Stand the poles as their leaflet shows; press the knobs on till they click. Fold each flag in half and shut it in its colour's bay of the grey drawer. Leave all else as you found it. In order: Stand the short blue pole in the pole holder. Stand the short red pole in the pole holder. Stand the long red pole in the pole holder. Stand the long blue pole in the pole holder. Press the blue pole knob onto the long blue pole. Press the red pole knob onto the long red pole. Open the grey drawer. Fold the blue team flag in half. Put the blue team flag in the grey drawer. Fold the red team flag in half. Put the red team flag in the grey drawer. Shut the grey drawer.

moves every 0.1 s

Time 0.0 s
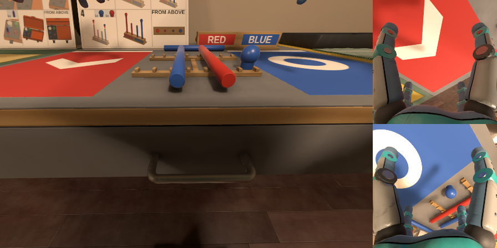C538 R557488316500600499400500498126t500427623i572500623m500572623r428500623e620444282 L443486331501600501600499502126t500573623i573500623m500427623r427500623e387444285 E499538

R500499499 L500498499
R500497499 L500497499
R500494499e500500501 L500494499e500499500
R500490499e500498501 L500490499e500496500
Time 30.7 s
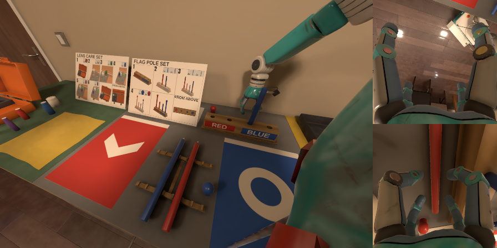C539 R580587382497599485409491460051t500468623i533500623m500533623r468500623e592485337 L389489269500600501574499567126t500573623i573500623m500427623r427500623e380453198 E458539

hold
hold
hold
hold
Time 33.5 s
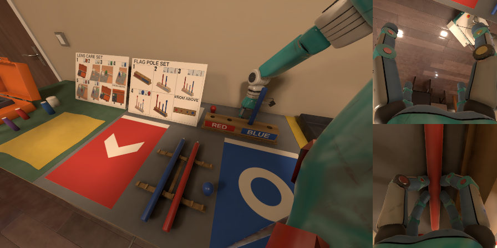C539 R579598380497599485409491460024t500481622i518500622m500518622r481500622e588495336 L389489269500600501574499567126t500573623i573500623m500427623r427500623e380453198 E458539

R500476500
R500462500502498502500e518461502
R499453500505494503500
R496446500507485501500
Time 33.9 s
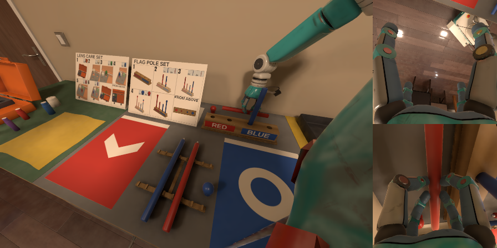C539 R579582380496599489412491453024t500481622i518500622m500518622r481500622e595481336 L389489269500600501574499567126t500573623i573500623m500427623r427500623e380453198 E458539

R492445499508476497500
R489450498508471493500
R488458497509469491500
R488465497511469490500
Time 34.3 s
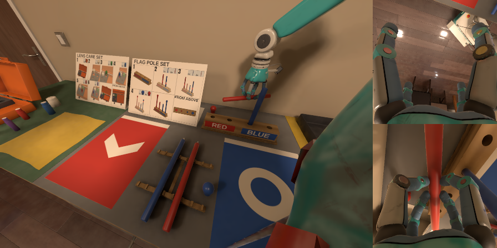C539 R574562380508600503440508421024t500481622i518500622m500518622r481500622e602464333 L389489269500600501574499567126t500573623i573500623m500427623r427500623e380453198 E458539

R489468496512470489500
R488471495513471488500
R487473495514471487500
R487477494515472486500
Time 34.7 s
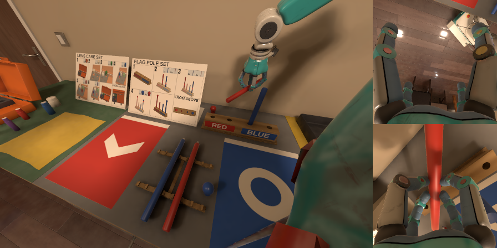C539 R569550379520594529482532407024t500481622i518500622m500518622r481500622e605456330 L389489269500600501574499567126t500573623i573500623m500427623r427500623e380453199 E458539

R486480494517473486500
R486486493518474486500
R486490493519474486500
R486495494520475487500
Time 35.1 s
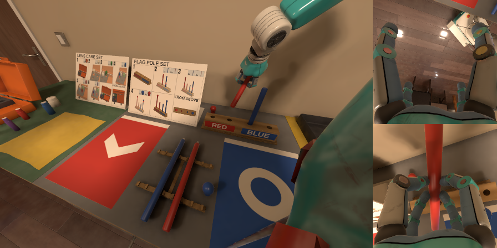C539 R563545377521577560526555421024t500481622i518500622m500518622r481500622e606456330 L389489269500600501574499567126t500573623i573500623m500427623r427500623e380453199 E458539

R486499495520475488500
R486502496521475488500e492516508
R487504497521475488500
R487505495520476490500
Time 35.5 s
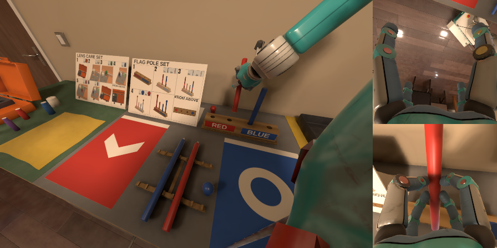C539 R557546376505553585561566455024t500481622i518500622m500518622r481500622e603463332 L389489269500600501574499567126t500573623i573500623m500427623r427500623e380453198 E458539

R490508492518477491500
R493513491515479493500
R495517491512482495500
R497512494506489497500
